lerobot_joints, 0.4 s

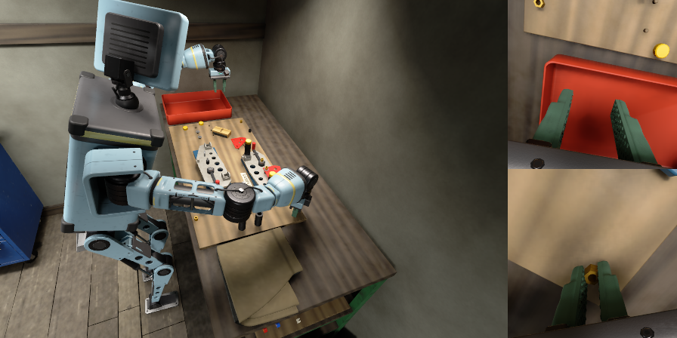R joints 103 27 -91 48 -92 82 -115, 651 -298 31, 0 0 -100, 70 72 0, 13. L joints 119 60 -86 63 -91 101 -88, 545 537 203, 0 0 -100, -100 2 0, 40. Torso joints 450. Base. Camera 164 -874 903, 32 67 -67, 93 -35 9
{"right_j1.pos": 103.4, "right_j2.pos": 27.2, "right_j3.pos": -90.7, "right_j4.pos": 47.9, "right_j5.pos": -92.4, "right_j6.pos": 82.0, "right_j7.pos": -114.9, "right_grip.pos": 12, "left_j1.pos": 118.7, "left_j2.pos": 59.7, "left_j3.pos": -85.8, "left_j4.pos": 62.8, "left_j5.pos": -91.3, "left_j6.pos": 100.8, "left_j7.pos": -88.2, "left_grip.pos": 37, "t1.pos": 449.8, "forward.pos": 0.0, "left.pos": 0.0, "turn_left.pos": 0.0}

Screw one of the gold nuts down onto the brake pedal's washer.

{"right_j1.pos": 109.8, "right_j2.pos": 30.2, "right_j3.pos": -89.1, "right_j4.pos": 55.0, "right_j5.pos": -90.7, "right_j6.pos": 89.2, "right_j7.pos": -111.4, "right_grip.pos": 0, "left_j1.pos": 118.7, "left_j2.pos": 59.7, "left_j3.pos": -85.8, "left_j4.pos": 62.8, "left_j5.pos": -91.3, "left_j6.pos": 100.8, "left_j7.pos": -88.2, "left_grip.pos": 37, "t1.pos": 449.9, "forward.pos": -0.2, "left.pos": -0.1, "turn_left.pos": 0.0}
